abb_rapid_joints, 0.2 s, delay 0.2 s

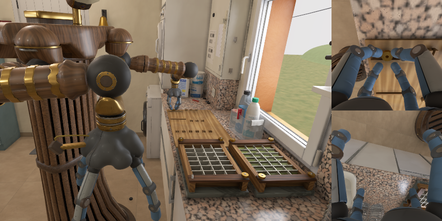R joints 74 95 -82 106 97 -96 -57, 615 -467 324, 0 0 -100, 0 100 0, 195, tips 0 -110 179, 109 0 179, 0 109 179, -109 0 179. L joints 40 84 106 92 -83 -74 123, 160 872 48, 0 0 -100, 24 97 0, 35, tips 0 27 179, 27 0 179, -1 -27 179, -28 0 179. Torso joints 431. Base. Camera 895 -788 697, -41 84 -35, 89 45 4
T_ROB_R: MoveAbsJ [73.7,95.4,-81.8,105.8,97.4,-96.3,-57.1], vmax, fine, tool0;
T_ROB_R: g_MoveTo 195.4;
T_ROB_R: Set_thumb [0.0,-109.6,178.9];
T_ROB_R: Set_index [109.4,0.0,179.0];
T_ROB_R: Set_middle [0.0,109.4,179.0];
T_ROB_R: Set_ring [-109.4,0.0,179.0];
T_ROB_L: MoveAbsJ [39.5,83.7,106.1,91.6,-83.0,-74.3,123.3], vmax, fine, tool0;
T_ROB_L: g_MoveTo 35.2;
T_ROB_L: Set_thumb [0.0,27.4,178.8];
T_ROB_L: Set_index [27.1,-0.4,178.7];
T_ROB_L: Set_middle [-0.5,-27.4,178.6];
T_ROB_L: Set_ring [-27.6,0.4,179.3];
Set_torso [431.2];
Set_base [0.0,0.0,0.0];

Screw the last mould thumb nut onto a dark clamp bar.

T_ROB_L: MoveAbsJ [40.5,82.7,106.3,90.0,-82.2,-73.8,123.3], vmax, fine, tool0;
T_ROB_L: g_MoveTo 35.1;
T_ROB_L: Set_thumb [0.0,27.2,178.9];
T_ROB_L: Set_index [27.0,-0.5,178.4];
T_ROB_L: Set_middle [-0.4,-27.5,178.6];
T_ROB_L: Set_ring [-27.4,0.3,179.3];
